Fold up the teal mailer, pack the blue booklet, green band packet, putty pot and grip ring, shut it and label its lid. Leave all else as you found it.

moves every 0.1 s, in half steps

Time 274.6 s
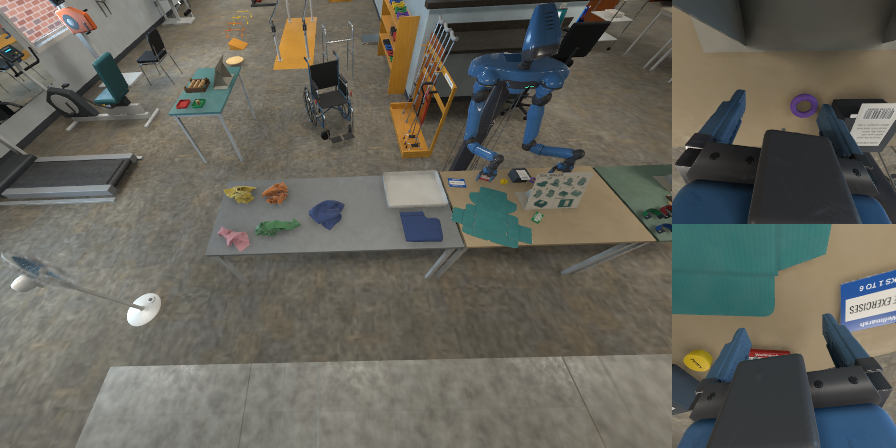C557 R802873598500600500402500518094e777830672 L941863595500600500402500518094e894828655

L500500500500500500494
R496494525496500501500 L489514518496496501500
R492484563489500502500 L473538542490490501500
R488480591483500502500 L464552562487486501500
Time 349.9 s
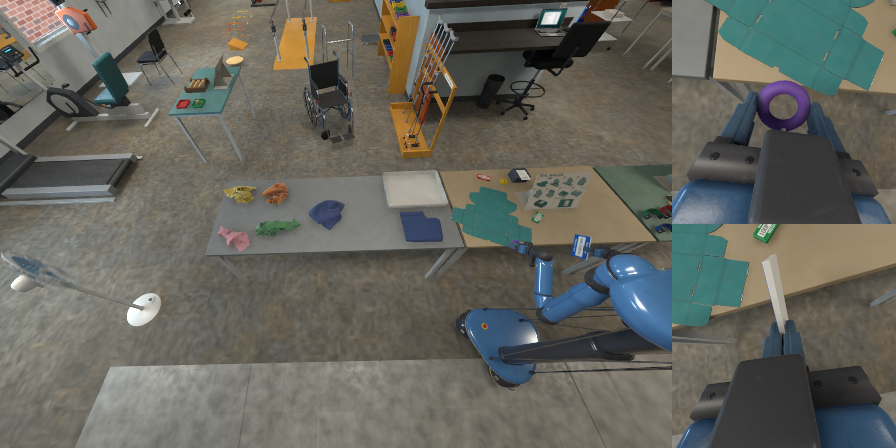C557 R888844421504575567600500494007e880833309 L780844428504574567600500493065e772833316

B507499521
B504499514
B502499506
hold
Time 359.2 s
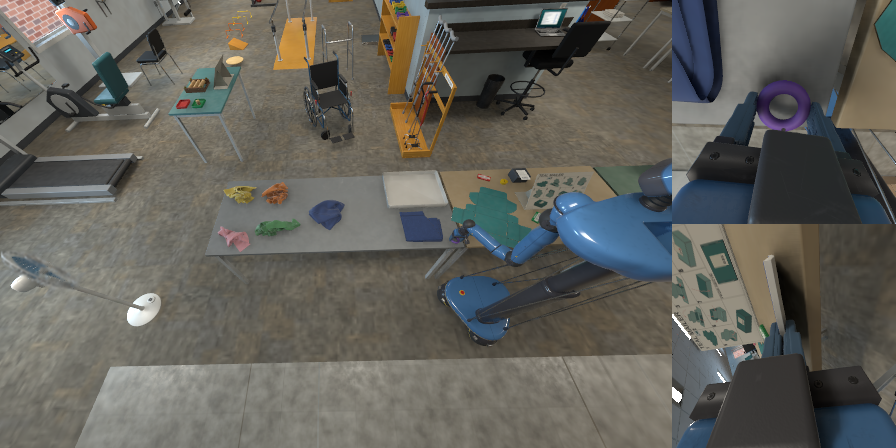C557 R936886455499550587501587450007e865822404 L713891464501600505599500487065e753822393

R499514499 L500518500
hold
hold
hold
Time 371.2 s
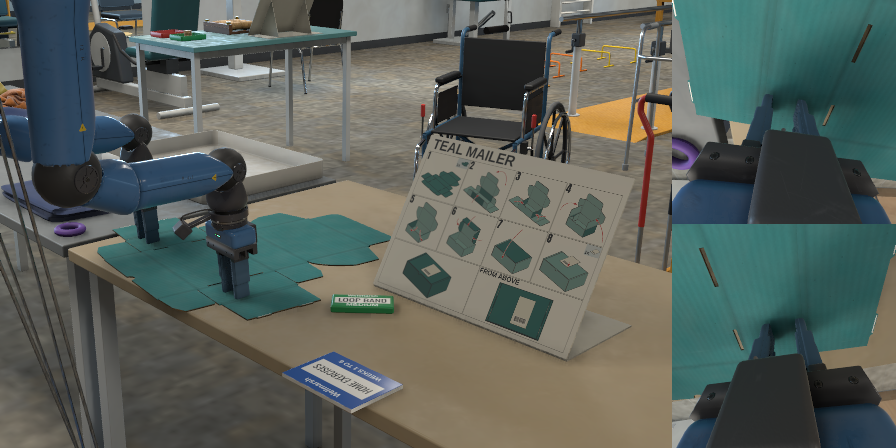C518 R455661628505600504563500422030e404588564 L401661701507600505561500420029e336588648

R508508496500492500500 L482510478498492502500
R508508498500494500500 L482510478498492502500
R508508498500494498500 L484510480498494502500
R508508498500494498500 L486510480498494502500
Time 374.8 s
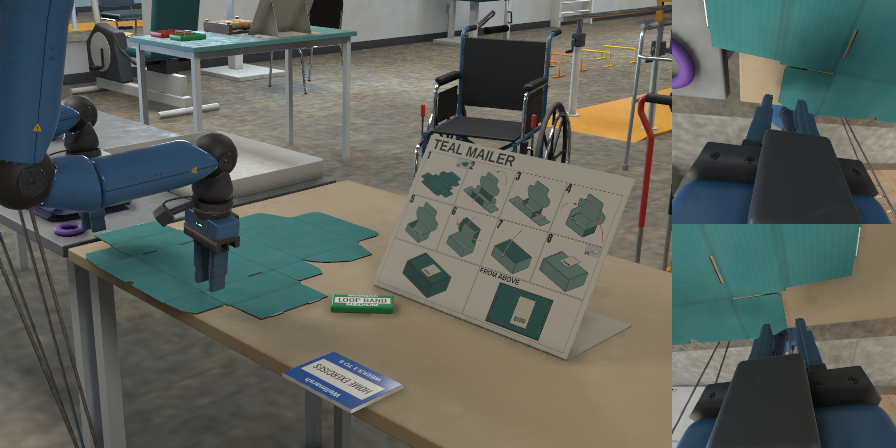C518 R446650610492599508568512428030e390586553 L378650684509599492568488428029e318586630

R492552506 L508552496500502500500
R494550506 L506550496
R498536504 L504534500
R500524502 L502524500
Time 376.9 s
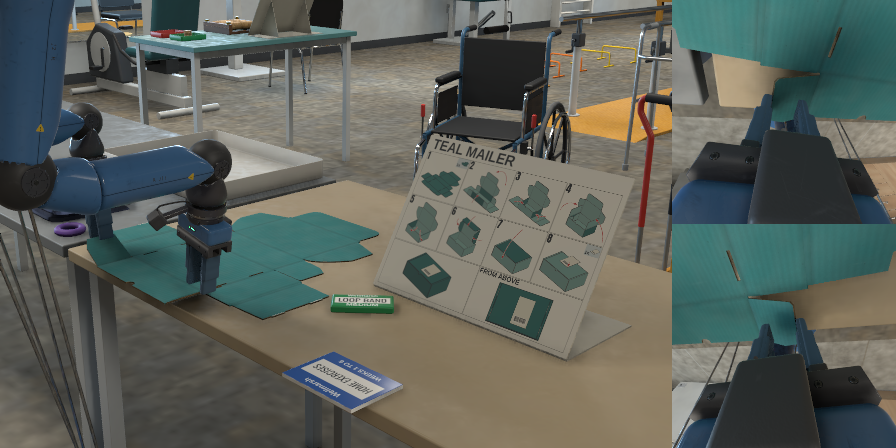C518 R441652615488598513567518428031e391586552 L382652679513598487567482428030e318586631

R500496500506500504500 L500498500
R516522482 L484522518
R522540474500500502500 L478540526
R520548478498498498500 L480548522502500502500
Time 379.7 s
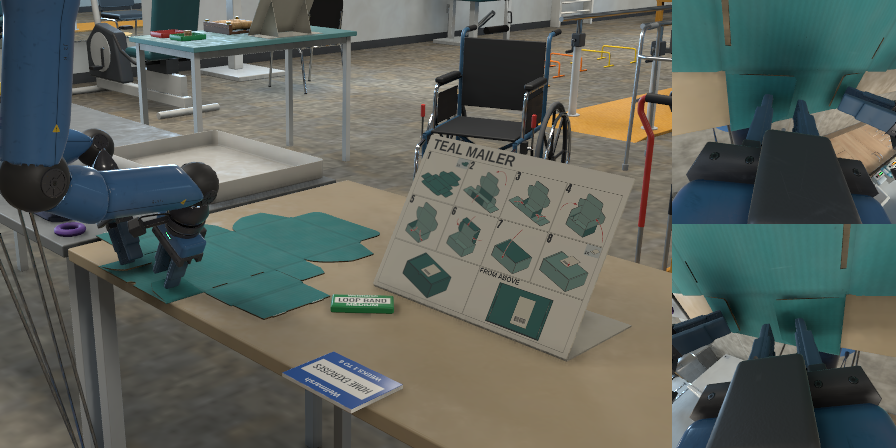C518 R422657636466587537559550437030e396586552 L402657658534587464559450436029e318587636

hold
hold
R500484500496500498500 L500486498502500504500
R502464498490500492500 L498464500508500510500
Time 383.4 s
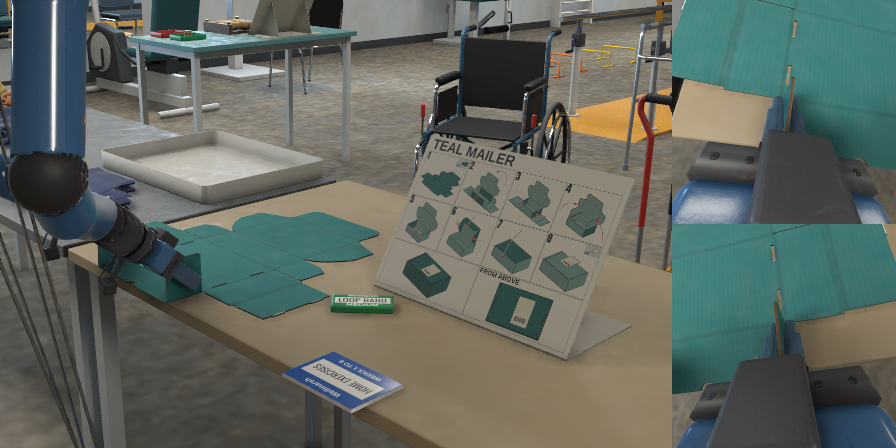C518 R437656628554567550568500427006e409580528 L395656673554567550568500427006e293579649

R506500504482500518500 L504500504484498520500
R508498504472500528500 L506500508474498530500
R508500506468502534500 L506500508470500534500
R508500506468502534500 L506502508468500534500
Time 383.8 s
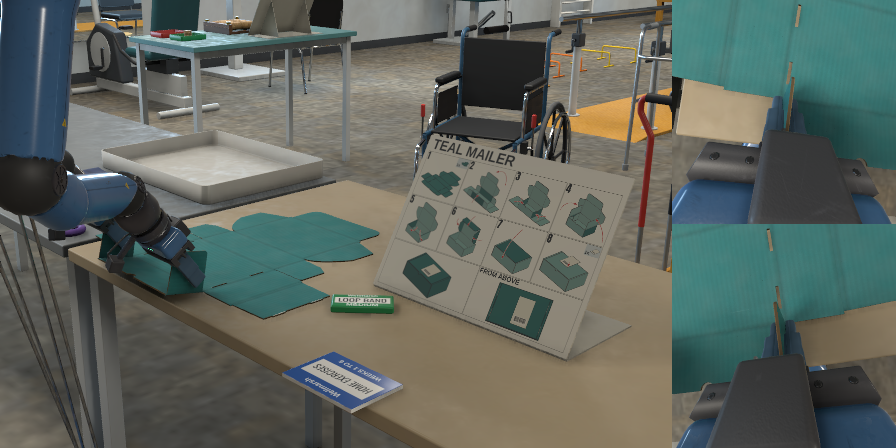C518 R438656629543581540568500427007e400582533 L396655674543581540568500427006e298581640

R508502506468500534500 L506504508468498534500
R508504506468500534500 L508506508468498534500
R508506506468500534500 L508508508470500536500
R508508506468500534500 L508510506470500536500
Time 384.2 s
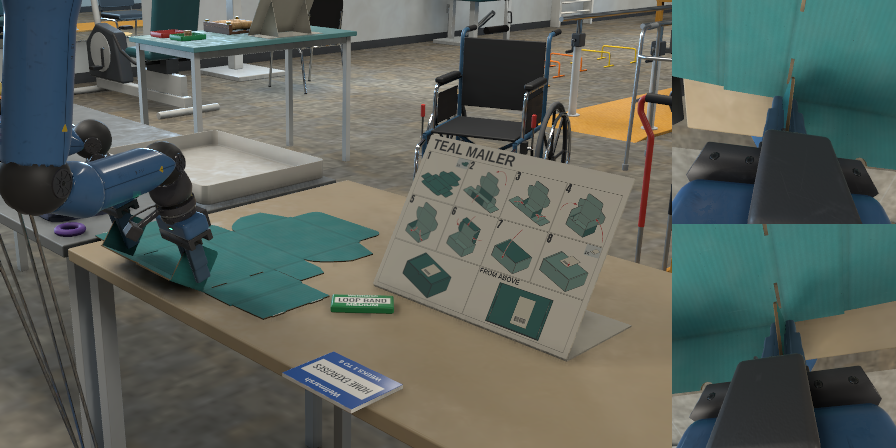C518 R439655631521596519568500427006e399586549 L398655675521596519568500427006e313586639

R508510506468500534500 L508512506468500534500
R506512506470502534500 L506512506468498534500
R506512506470502534500 L506514506470500534500
R506514506470500534500 L506516506470500534500
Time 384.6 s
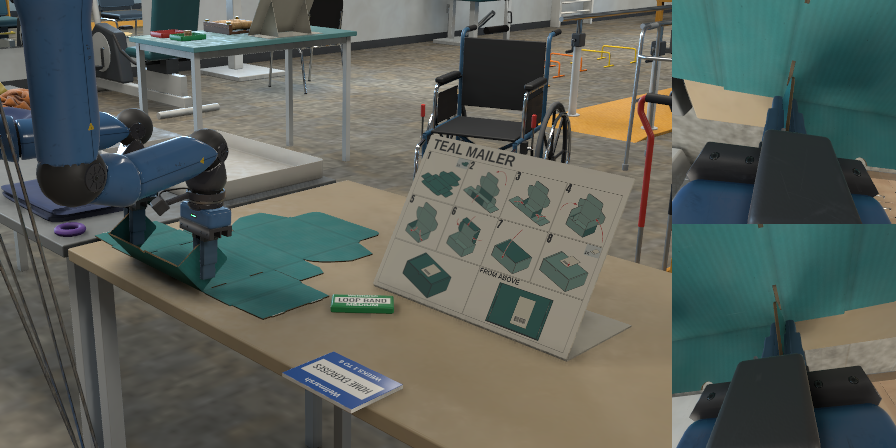C518 R441655632492599493568500427006e407588567 L400655677493600493568500426006e333588646

R506516506470500532500 L504518504470500534500
R504516504470500532500 L504518504470498534500
R504518504470500532500 L504520504470498532500
R502516502476500526500 L502518502476500526500
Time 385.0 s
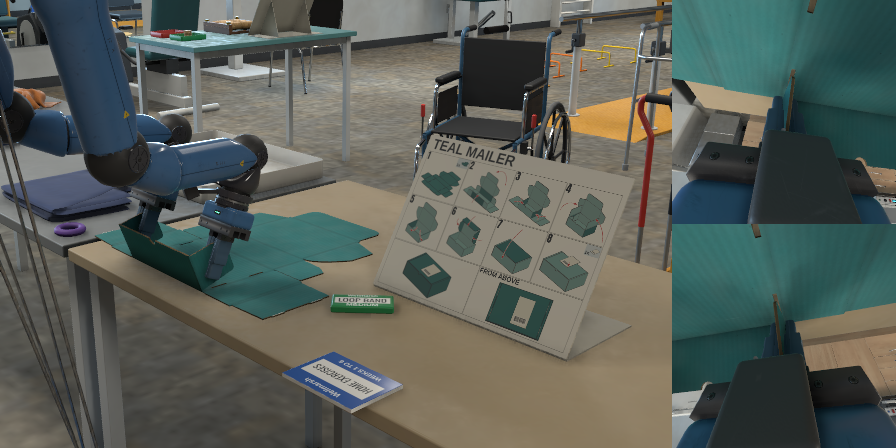C518 R442656634471592473569500427007e419585587 L401655678471592473568500426006e352586657

L498514498490500512500
R498510498500502502500
R496510496502502498500 L496512496
hold
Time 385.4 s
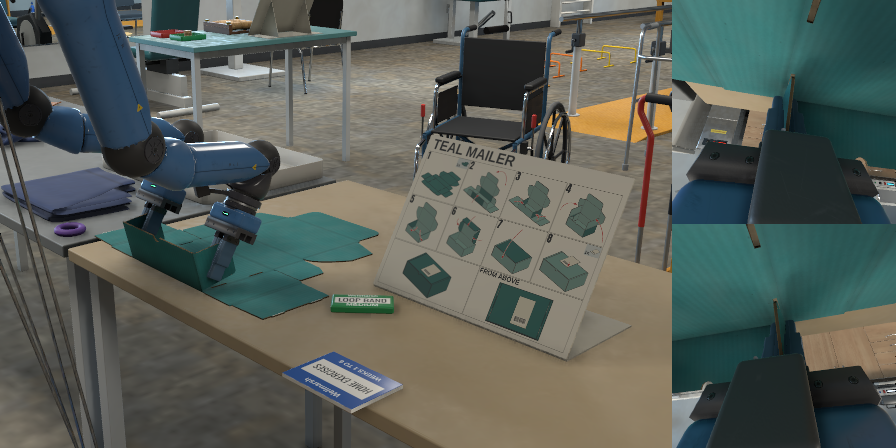C518 R443656634463586465568500427007e422584590 L401656679463586466568500426006e357584660

hold
R502500502 L502500502500500500500
hold
hold
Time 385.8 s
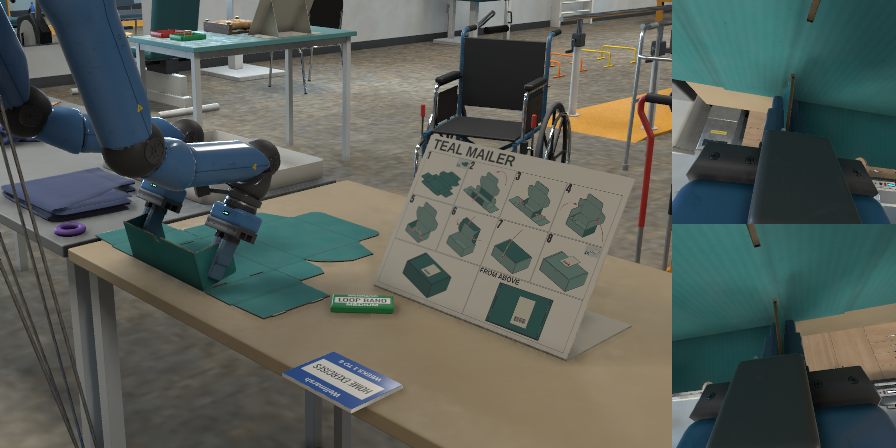C518 R443656634463586466568500427006e422584590 L402656679464587466568500426006e356584660

hold
hold
R498502498500500500524 L500502498500500500524
R500502500 L500502500
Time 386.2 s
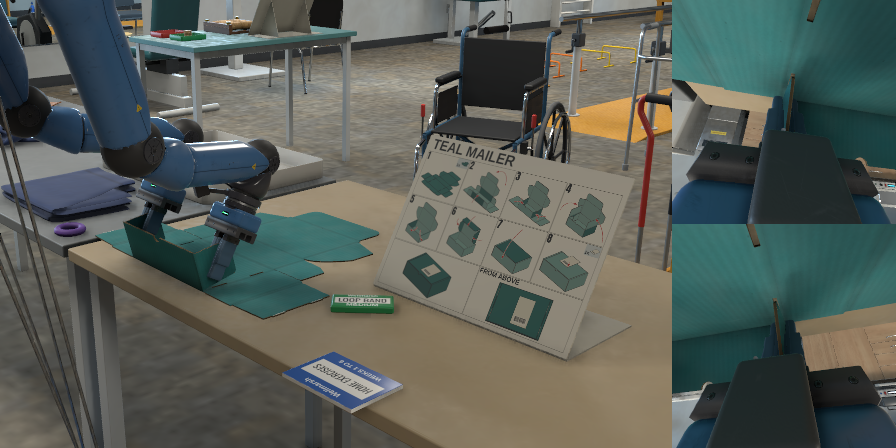C518 R443656634463587466568500427006e422584590 L402656679464587467568500426006e356584660

hold
hold
R500500500
hold
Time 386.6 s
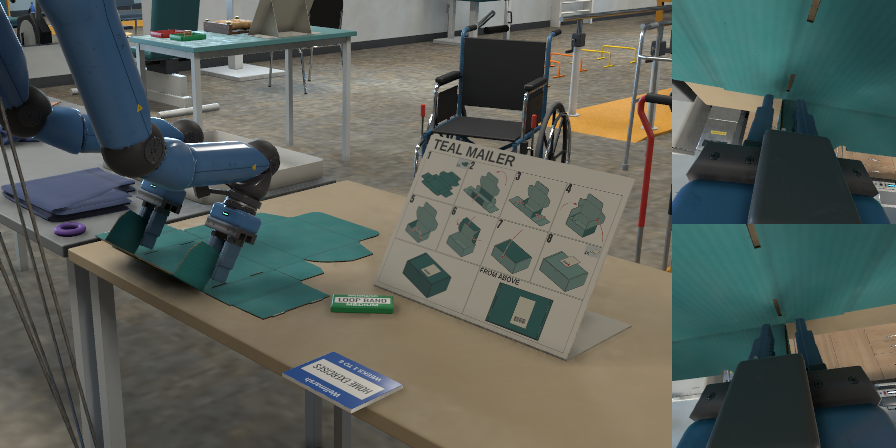C518 R443656634463587466568500427030e422584590 L402656679464587467568500426030e356584660

hold
hold
R502494502502500498500 L502494502502500498500
R512478512512500486500 L512478510512500488500
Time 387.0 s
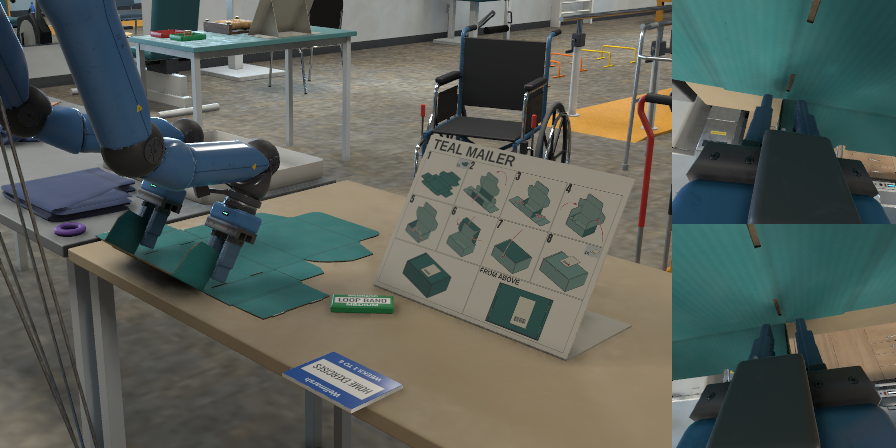C518 R443656635464587466568500427030e422584590 L402656679464587467568500426030e356584660

R524462520520500478500 L522464522520500478500
R534454524524500476500 L526456532522500474500
R548454525522500478500 L528456544520498476500
R570464525520500484500 L531462566514498478500
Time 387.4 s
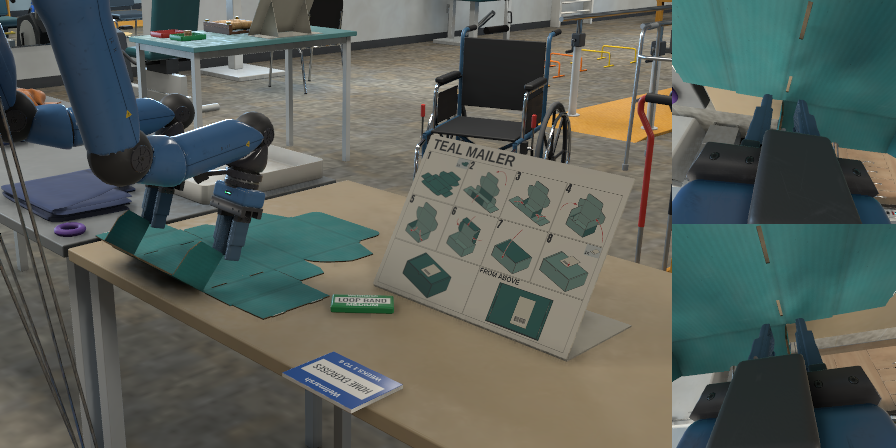C518 R449648639477595480568501427030e418586584 L407648685478595479568500426030e351586656

R588474525518502490500 L531474584508500482500
R600484525516502494500 L531484598506500484500
R604496525516500494500 L533496602504498482500
R602518525520500492500 L533518598506498480500
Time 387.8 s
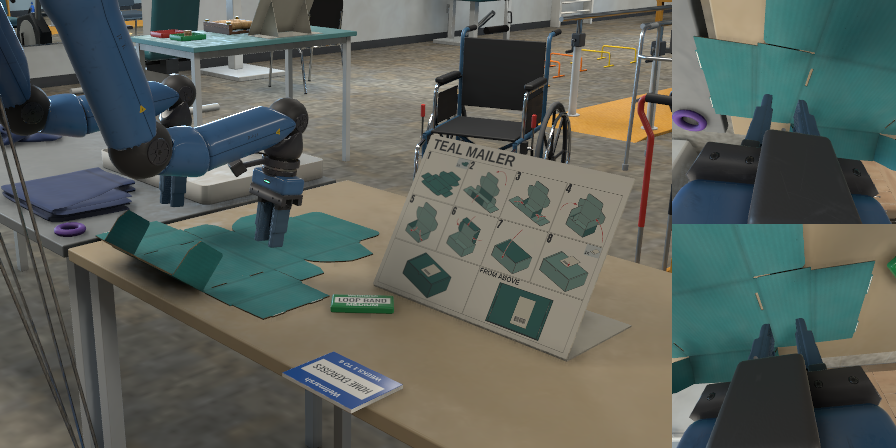C518 R469643644484598493568506427030e427584589 L413643704492599486568495427030e356584665

R590536523520502490500 L531538586508500480500
R568550521518502490500 L527550568508500482500
R546558518514500492500 L522556546506498486500
R520558512506500494500 L514556518504498492500
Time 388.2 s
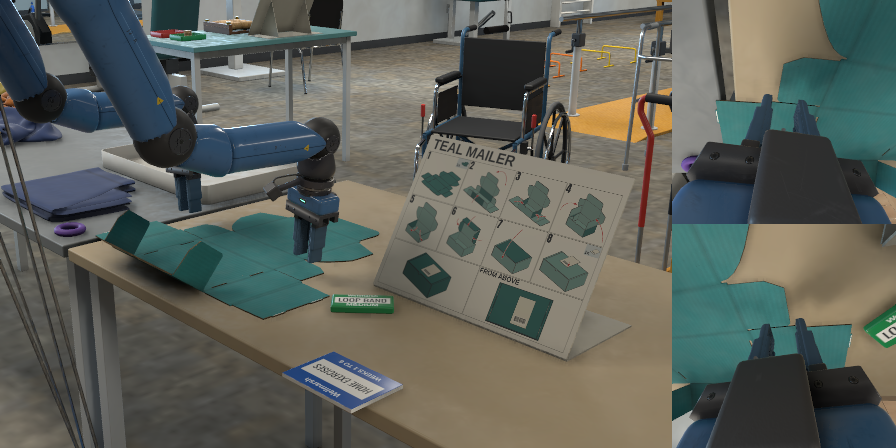C518 R488653650490599508568512428030e435580593 L420653722507599490568488427030e360580673

R502550506 L506550502
R496538502 L502538496
R496524500 L500524496
R498510500 L498512498
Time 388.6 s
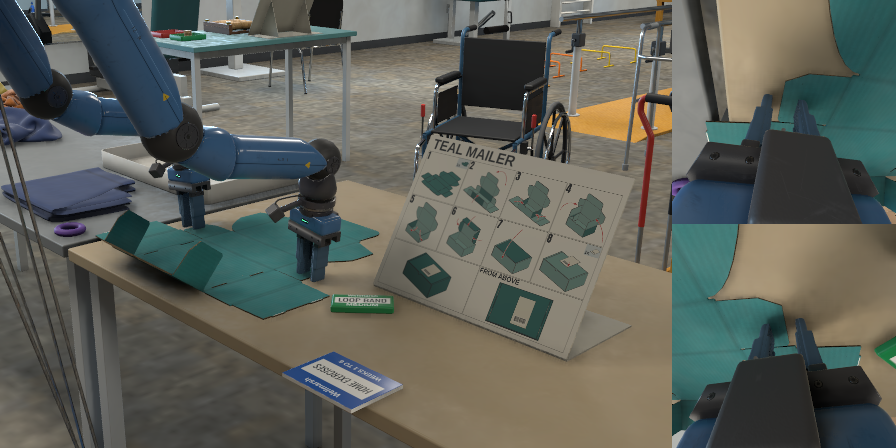C518 R488661650492599508568512428031e436579594 L421661723508599491568488427030e362579674

L498506498
hold
hold
R496504506 L504506494
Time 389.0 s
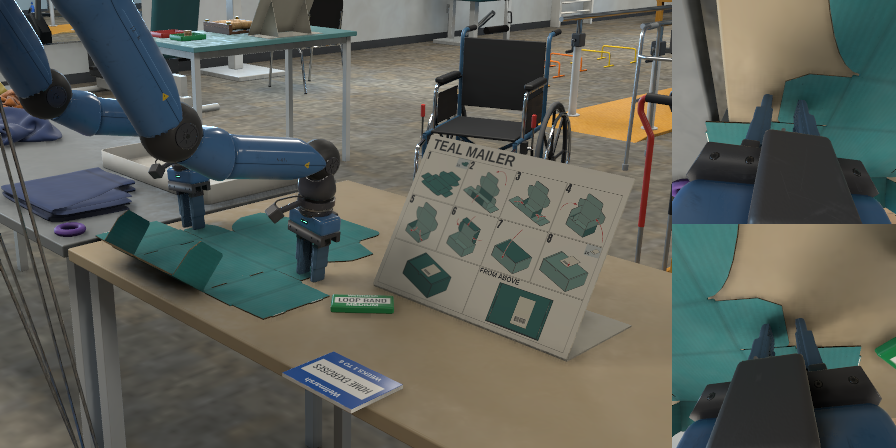C518 R488661650492599508568512428030e436579594 L421661723508599492568488427030e362579674

R492504512 L510504490
R488502516 L516504486
R490502518 L516502486
R494498512502500502500 L512500490
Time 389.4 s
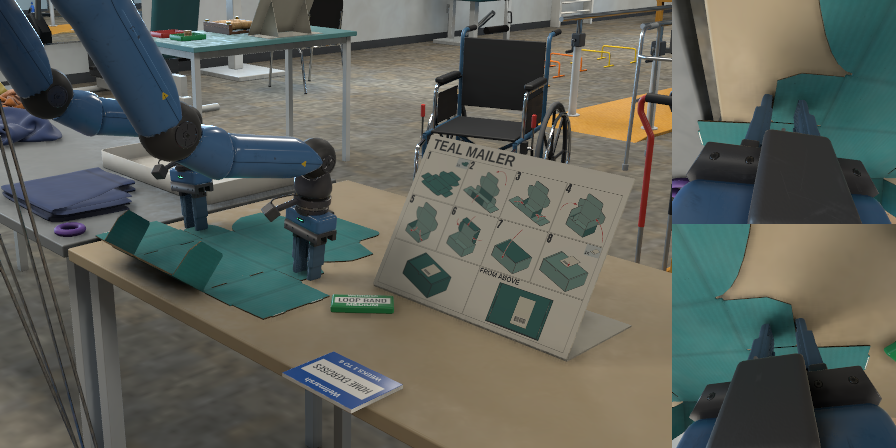C518 R486661653492599508568511427031e436579596 L423661721508599492568489427030e363579674

R498494506504500502500 L506494496498500498500
R496482506506500504500 L506482494496502494500
R492470508506500506500 L506470492494502494500
R488464510508498508500 L508464488492500494500
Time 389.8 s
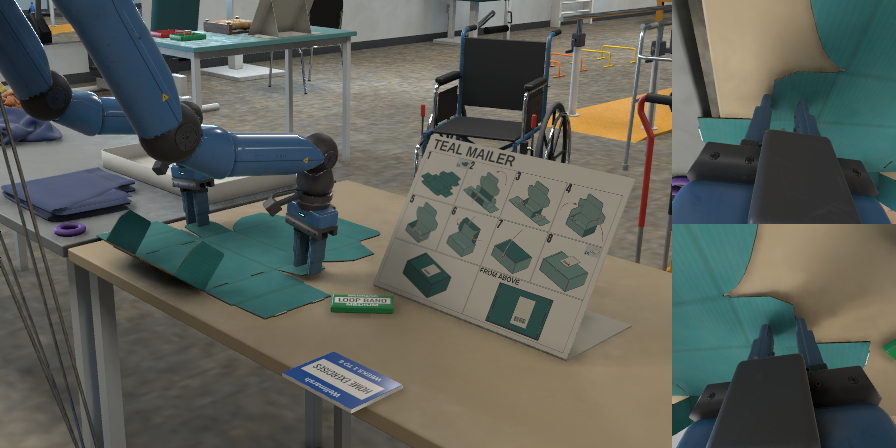C518 R486658654490599510567514427032e436579594 L424658720509599490567486427031e362579673

R486464512508498508500 L510464484490500492500
R484466516508500506500 L514466482492500492500
R484472514506500506500 L514474484494500494500
R498496500 L500498498
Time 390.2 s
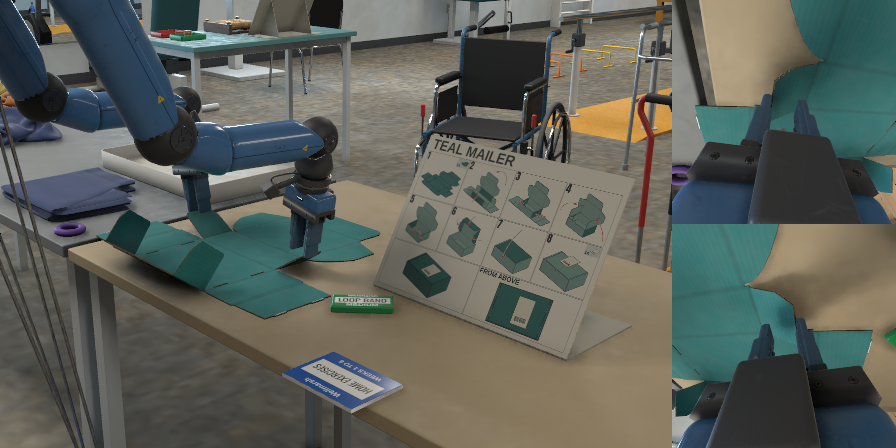C518 R484650656487598514567519428031e434580593 L426650718514598487567481428031e361580672

R514524482 L484524514
R522542476500500500500 L478540522498500500500
R520548478498500498500 L480546524502500502500
R510538486 L488540512
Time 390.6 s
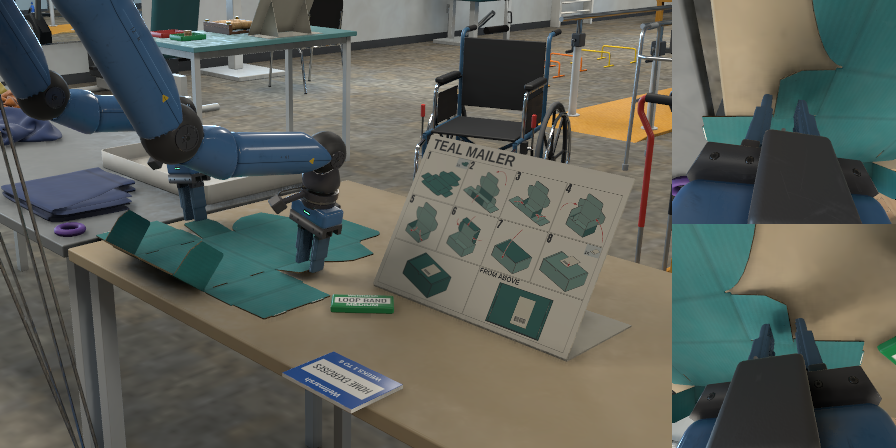C518 R487657652486598514567520429030e437579593 L423657722514598485567480428030e361579675

R502524496 L496524502
R496510504 L504510496
R492502508 L508504490
R490504512 L512504486
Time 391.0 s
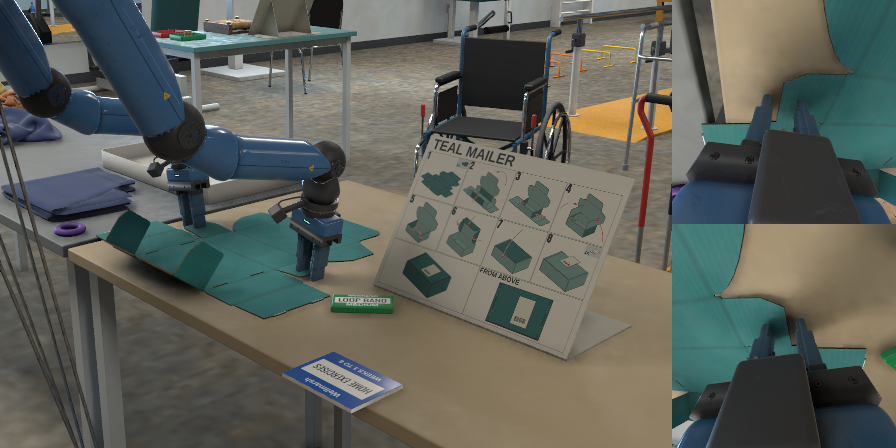C518 R487661652487598514567519428030e438579594 L422661722513598487567482428031e362578675

R490500514 L512502488
R490490512506500506500 L512490490492500494500
R492476510512500512500 L510476490486500488500
R492464510518500516500 L510466490484500484500
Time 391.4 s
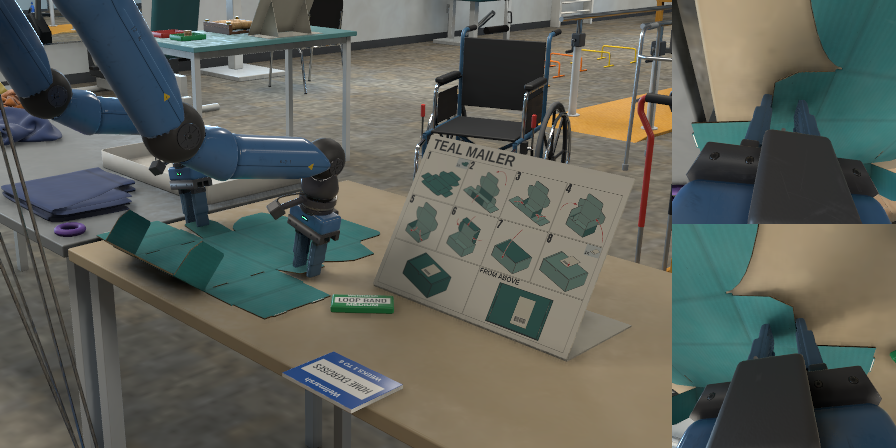C518 R486659654483597517566524429031e437579593 L424659720516597482566476429031e361579675

R488462514520500518500 L512462484482500482500
R480464520520500518500 L518462478480500482500
R476466526518500516500 L524466472482500484500
R468470532514500514500 L530470466486500488500
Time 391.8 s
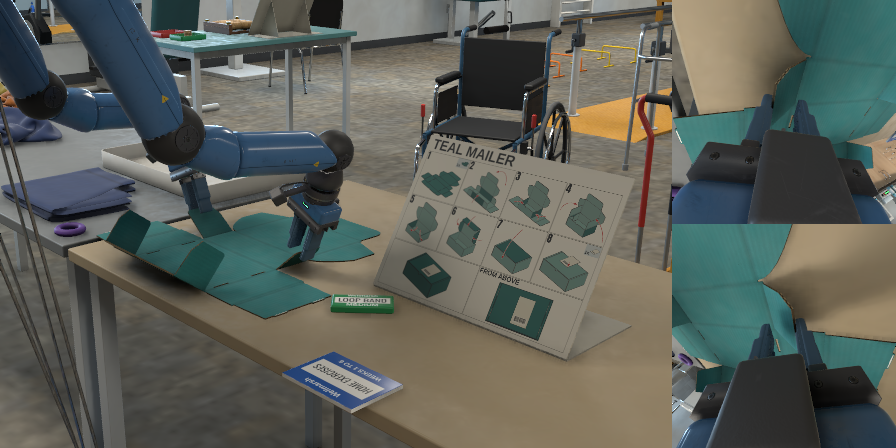C518 R482651658472591531562542434031e438580592 L428651716528591470562459433030e359579675

R462472540512498510500 L538472460488500490500
R458478544508500508500 L542478454490500492500
R456488546506500506500 L543486452494500494500
R456500546 L543500452
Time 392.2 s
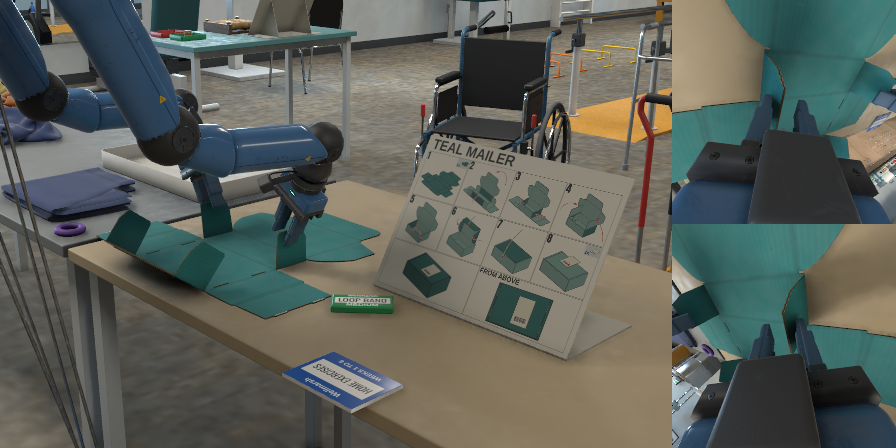C518 R473646667466587536559549437031e435580593 L437646707533587464560451436030e361580673

R460512544 L540514456
R470528536 L532530466
R478544526 L522544476
R486550516 L514548484
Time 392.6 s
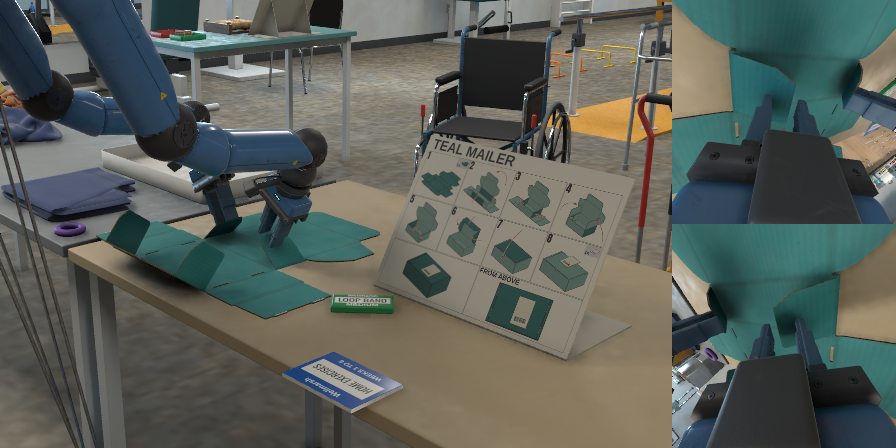C518 R467651674466587536559550437030e434579597 L443651699534587464559451436030e364579672

R492544508 L508544492
R498526502 L502526496
L500510498
hold
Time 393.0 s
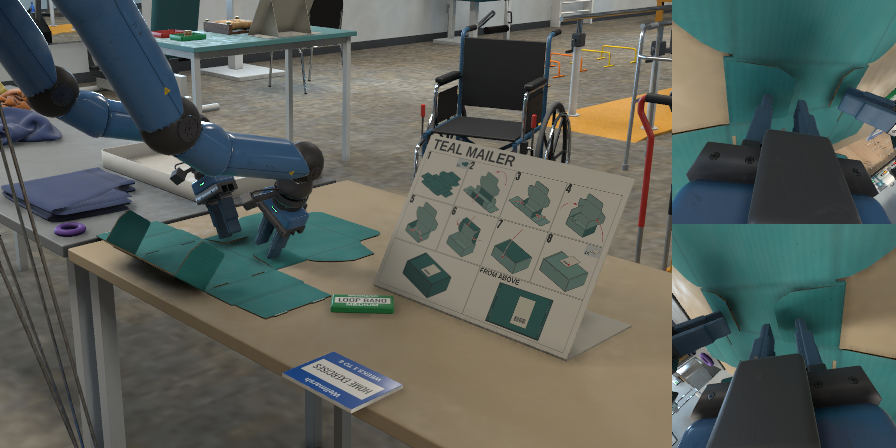C518 R465657676466587537560550437030e436577599 L445657698534587464559451436030e367577673

hold
R498486500494500498500 L500490498500500504500
R500466498490500492500 L500470498504500506500
R512458490484500484500 L492458506510502512500
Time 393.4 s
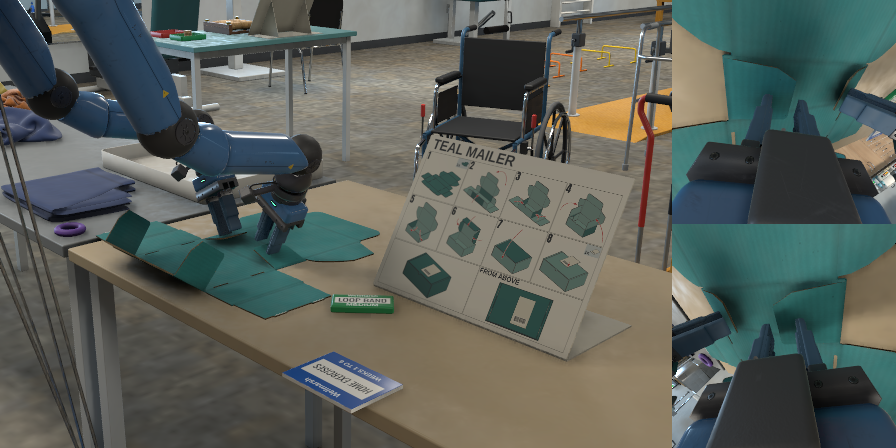C518 R465654676469589533561546435031e433579598 L445654698532588466560453436030e366579671

R522464474476500480500 L478456512512502518500
R532476464466498486500 L464458518510504528500
R536492462460496492500 L454464522508504536500
R534504468458496498500 L456466526510504540500
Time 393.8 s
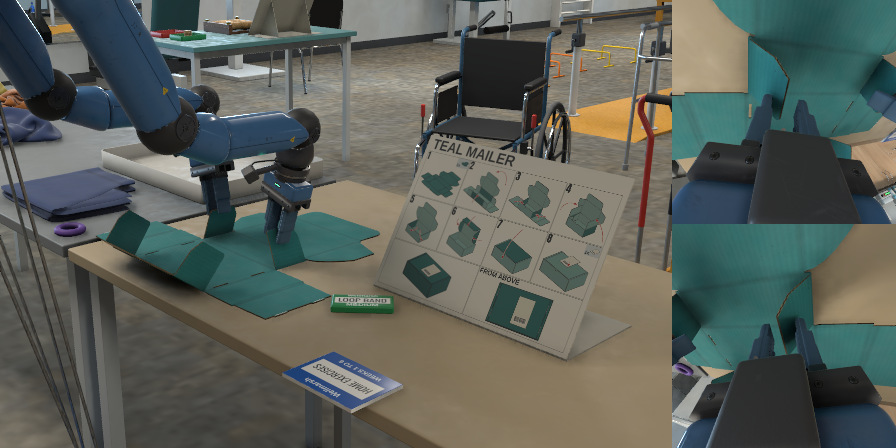C518 R471649670478596515565526429030e435577602 L439646701517594472565468431030e367578671

R526516474458496502500 L462466524510506540500
R512526478462496500500 L472462520510506540500
R500528480470496498500 L480462516512504538500
R496516486484496496500 L490472508508504524500
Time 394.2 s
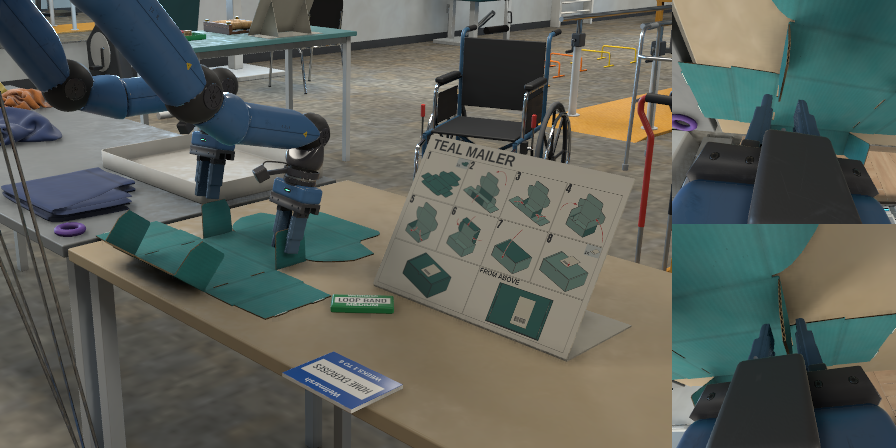C518 R475653665478597486568504427030e443566615 L432639706487597479569493428030e374574673

R498504494494498498500 L496488502502502510500
hold
hold
R500500500500500500470
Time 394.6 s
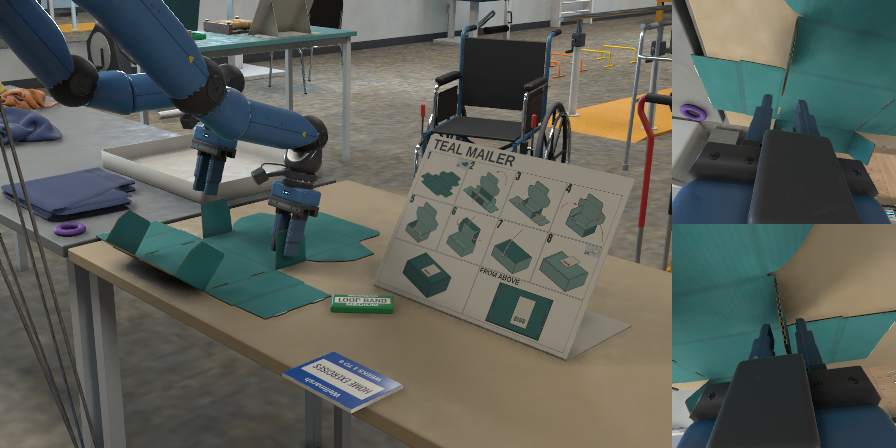C518 R474655663480596481569500427030e443565616 L431636706480596481568500427030e376573674

hold
hold
hold
hold
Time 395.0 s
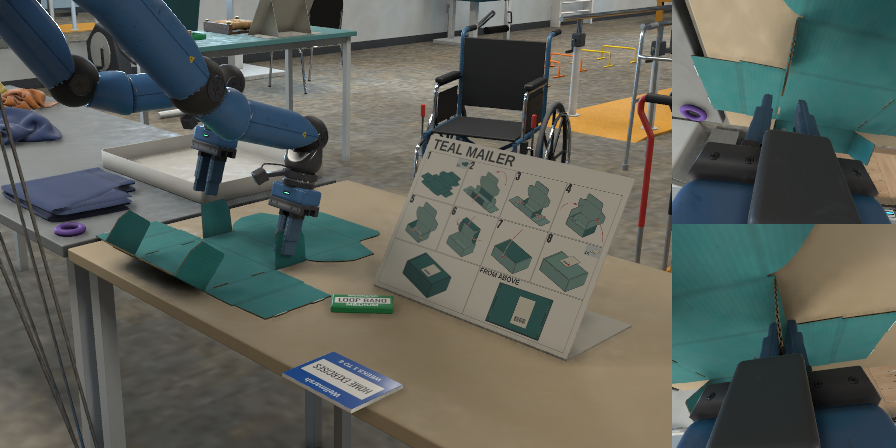C518 R475655663480596481569500427011e443565616 L431637706480596481568500427030e376573674

hold
R500498500502500498500
R498498498508500492500
R496496496516500484500
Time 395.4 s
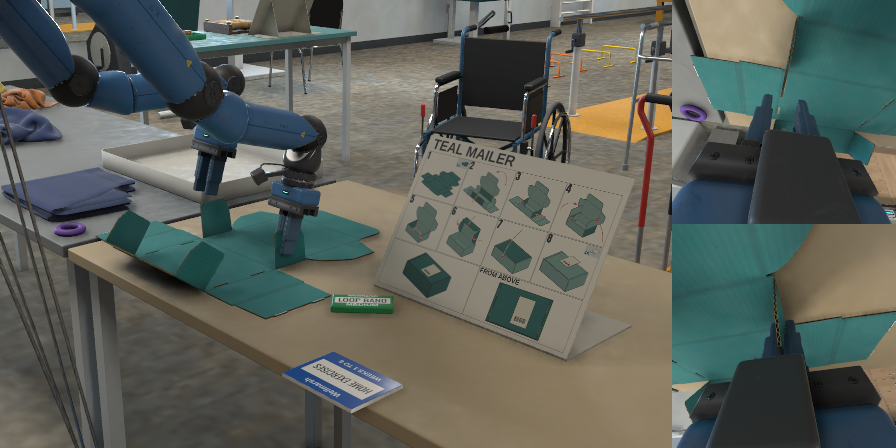C518 R475655663481596482569500427006e441568613 L431637706480596481568500427030e376573674

R492494494520500478500
R490494492524500474500
R490494492526500470500
R490494490528500468500
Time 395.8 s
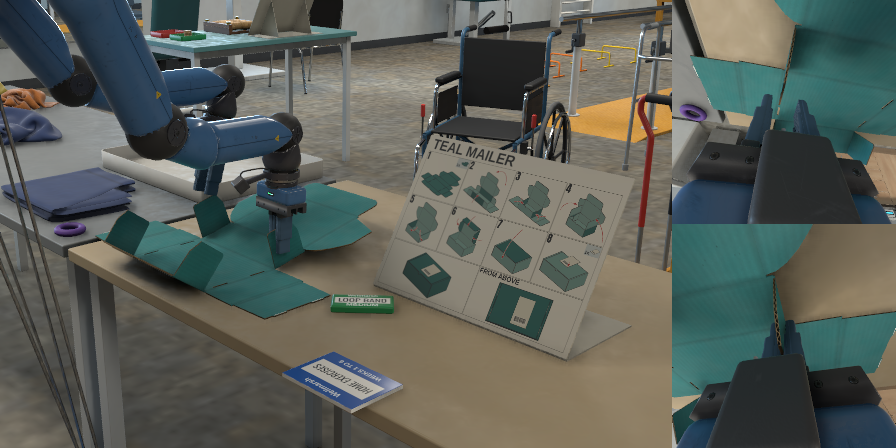C518 R473653662500600500568500427006e428581597 L431636706480596481568500427030e376573674

R490496492530500468500 L498502498
R490498492530500468500 L492516492496500506500
R490498490530500468500 L486528486490500512500
R490498490530500468500 L484532484488500512500
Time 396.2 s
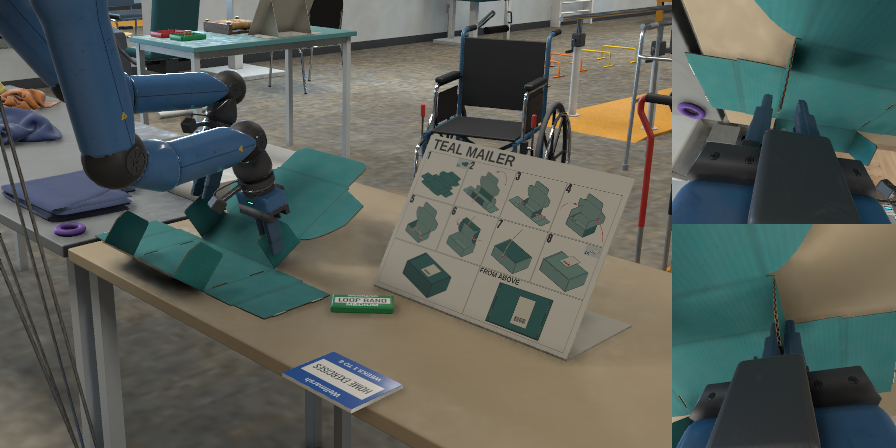C518 R471652660522595521568500427006e415587580 L429640704475594477568500427030e377571675

R492498492528500470500 L482534484488500512500
R494498496518498480500 L482536484488500514500
L484532486488500512500
L492518492494500506500
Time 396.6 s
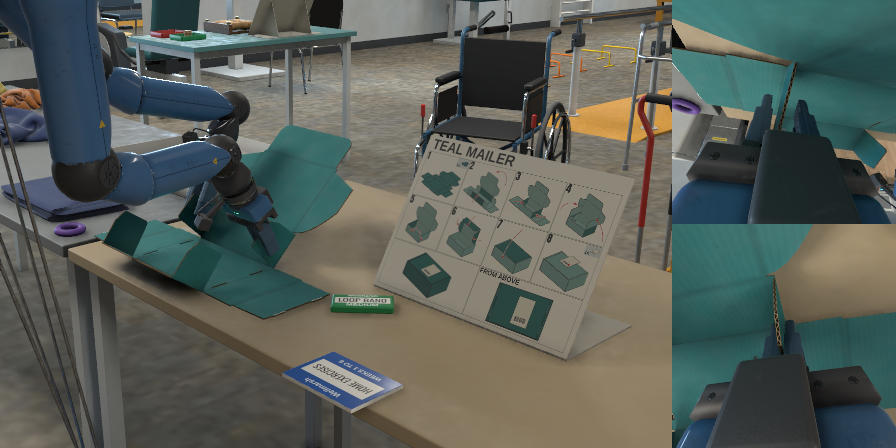C518 R469652658535588533569500427006e409588571 L425647701466589469568500427030e383566678

L498506498498500502500
hold
hold
hold
